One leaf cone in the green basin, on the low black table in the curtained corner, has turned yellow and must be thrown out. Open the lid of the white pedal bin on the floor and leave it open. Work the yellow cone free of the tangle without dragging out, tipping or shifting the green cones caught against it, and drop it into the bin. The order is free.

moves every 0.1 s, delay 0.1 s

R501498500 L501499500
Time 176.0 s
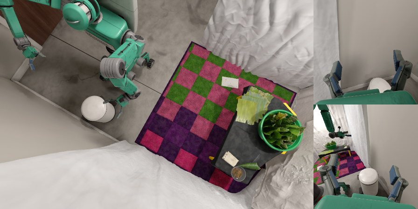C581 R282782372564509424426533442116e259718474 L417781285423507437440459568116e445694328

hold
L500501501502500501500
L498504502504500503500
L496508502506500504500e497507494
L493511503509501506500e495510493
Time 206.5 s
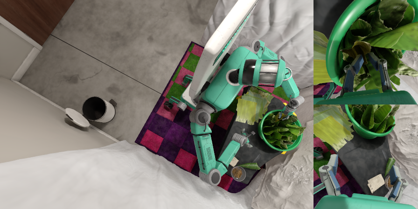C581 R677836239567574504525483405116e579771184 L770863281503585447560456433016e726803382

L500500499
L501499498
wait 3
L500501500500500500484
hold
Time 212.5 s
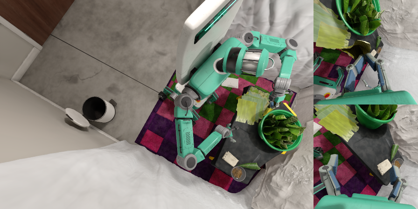C581 R640836252566574493510483402116e535771214 L700795296519581445525442423002e726776399

B433513450
L506503501 B433513451
B436514451
B440514453
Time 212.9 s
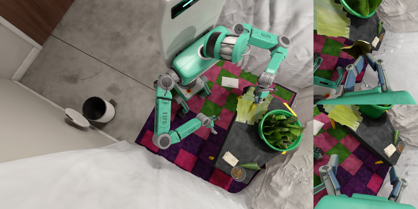C581 R605835272565574482493482402116e502771246 L671795306510581442512441420002e716776405

B444511457
B451509463
B460507469
B469505476
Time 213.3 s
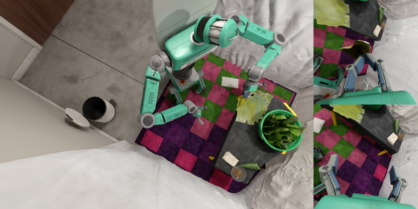C581 R587835286563574476484482403116e479771275 L656795313504581441504441419002e709776408

B479503484
B490502491
B498499494
B501493491
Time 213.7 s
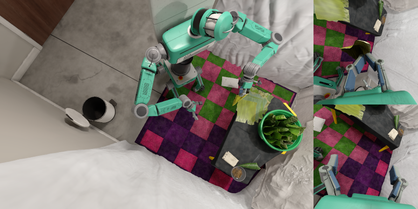C581 R581835291562574474481482404116e471771283 L651795316502581441502441419002e706776407

B500485485
B498477477
B496470470
B494464463
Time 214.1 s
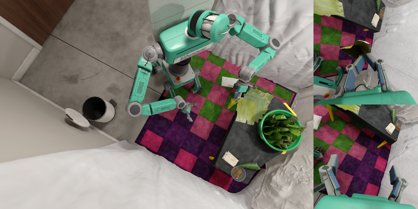C581 R561835285559574469473482405116e454771286 L633795305497581441496441419002e696776393

B493458456
B491452450
B489446446
B487440442
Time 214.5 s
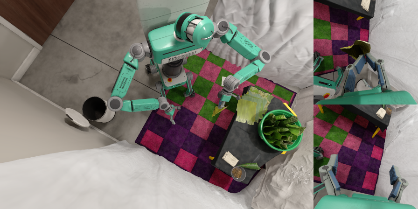C581 R522836280554574461459482410116e417771297 L596796288489581443483441421002e672776366

B487435438
B485431431
B484431432
B484431431
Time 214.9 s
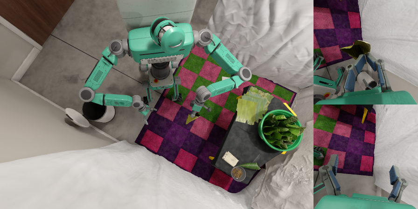C581 R466836283545574451442483420116e370770319 L541795277478581446467441426002e635776339

B485430430
B485429429
B485429429
B486431431
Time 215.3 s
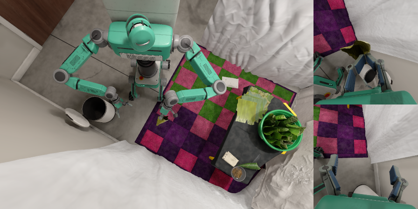C581 R412835298534574442426482435116e326770353 L483795276467581452452441434002e589776318

B486434433
B487437437
B488441441
B489444444
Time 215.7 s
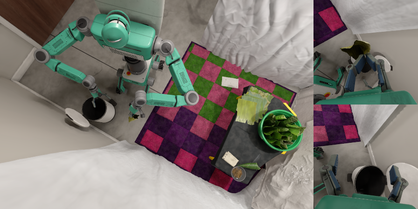C581 R368836320522574437415482450116e292770393 L434796285458581459441441444002e543776306

B490448448
B491455454
B493462460
B494468467
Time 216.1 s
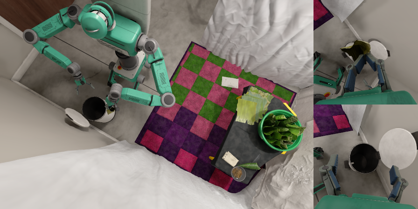C581 R339836340514574434410483461116e273770425 L400796297453581465434441453002e509775303

B496475474
B497482481
B498489489
hold
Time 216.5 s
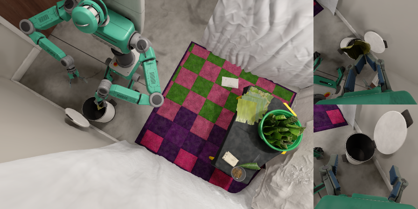C581 R330836349511574434408483465116e266770439 L388796302452581467432442456002e495775304

hold
hold
hold
hold
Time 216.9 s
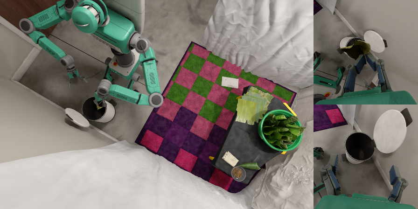C581 R330836348510574434408482465116e266770440 L389796302451581467432441456002e495776304

L486514504
L473530507
R500499500 L467538508500501500500
L468537509
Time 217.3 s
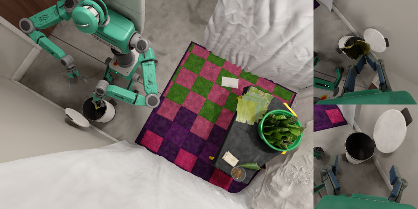C581 R330836348511574434408483465116e266770440 L378809304451581468432442456002e486781304

L468536509
L468536509500501501500e472525508
L468537508
L468537508
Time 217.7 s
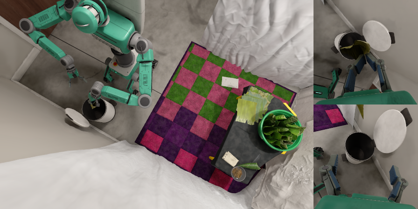C581 R330836348511574434408483465116e266771440 L365823307451581469431442456002e474790307

L468536508
L469536508499501501500
L472538508
L477538506
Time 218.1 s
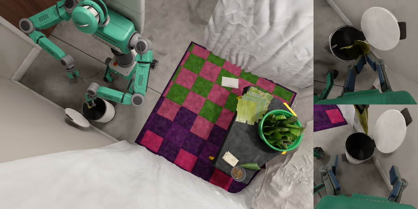C581 R330836348511574434408483465116e266770440 L350841310450581469431441457002e462798311

L484539505
L491539503
L497540502
L501540500
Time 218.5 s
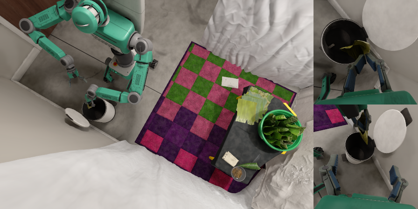C581 R330836348511574434408483465116e266770440 L347856311450581469431441458002e457805317

L502541500
L501538500e498517514
L501523500500501500500e498511510
hold
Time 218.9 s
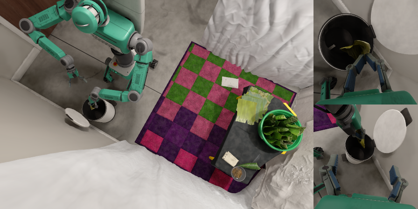C581 R330836348511574434408483465116e266770440 L347872311450581469431441458002e457811322

L501498501500500500500
hold
L501498500500500500529
hold
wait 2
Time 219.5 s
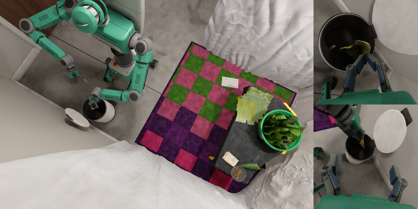C581 R330836348511574434408483465116e266770440 L347872311450581469431441458002e457811322

hold
hold
hold
hold
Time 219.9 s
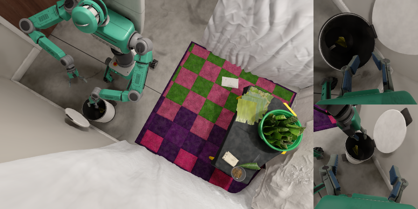C581 R330836348511574434408483465116e266770440 L347872311450581469431441458035e457811322

hold
hold
hold
hold
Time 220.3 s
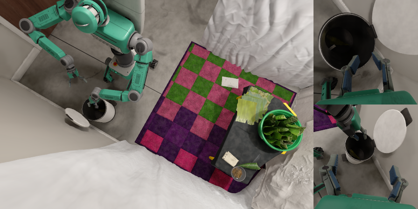C581 R330836348511574434408483465116e266770440 L347872311450581469431441458035e457811322

L500497501
hold
hold
hold
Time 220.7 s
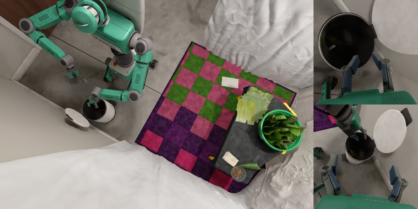C581 R330836348511574434408483465116e266770440 L347871311450581469431441458035e457811321

L510485505500500500540
L519472511500500500540
L524465514500500500540
L526465515500500500540
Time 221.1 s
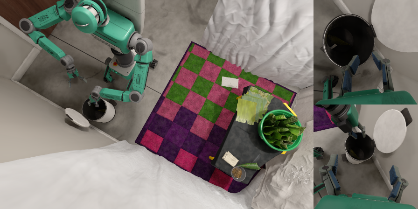C581 R330836348511574434408483465116e266770440 L352864315450581469431441458039e463809318

L529463516500500500540
L531462518500500500540
L531463518501500500540
L529467516501499500534
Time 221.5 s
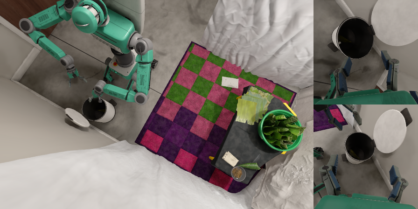C581 R330836348511574434408483465116e266770440 L365847323450581469431441458105e473805314

L519478510
L508490505500500499500
hold
hold
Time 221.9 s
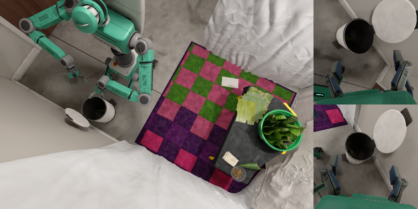C581 R330836348511574434408483465116e266770440 L370841326450581469431441458116e476803313

hold
hold
hold
L501498500
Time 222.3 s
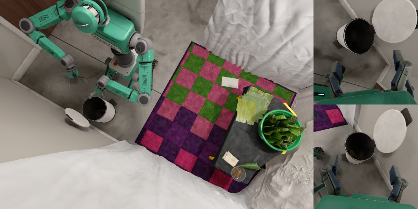C581 R330836348511574434408483465116e266770440 L370841326450581469431442457116e476803313

hold
hold
hold
hold
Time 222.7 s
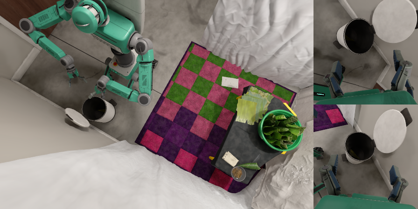C581 R330836348511574434408483465116e266770440 L370841326450581469431442457116e476803313

done
